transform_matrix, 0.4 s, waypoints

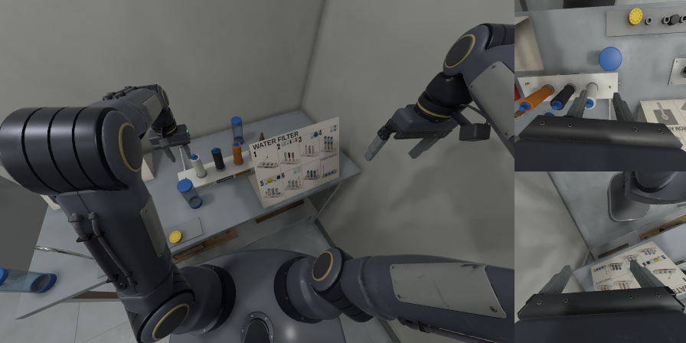R 316 -372 394, 0 0 -100, 0 100 0, 110. L 481 241 246, -1 0 -100, -20 98 0, 47. Base. Camera 46 -6 719, 59 -4 -80, -7 -100 0
right matrix: -1.000 0.002 -0.001 0.316 0.002 1.000 0.002 -0.372 0.001 0.002 -1.000 0.394; gripper: 0.110
left matrix: -0.979 -0.204 -0.010 0.481 -0.204 0.979 -0.003 0.241 0.010 -0.001 -1.000 0.246; gripper: 0.047
base: 0.000 0.000 0.000

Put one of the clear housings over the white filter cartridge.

right matrix: -1.000 0.002 0.000 0.316 0.002 1.000 0.000 -0.372 0.000 0.000 -1.000 0.394
left matrix: -0.902 -0.432 -0.010 0.408 -0.432 0.902 -0.002 0.346 0.010 0.003 -1.000 0.258; gripper: 0.053
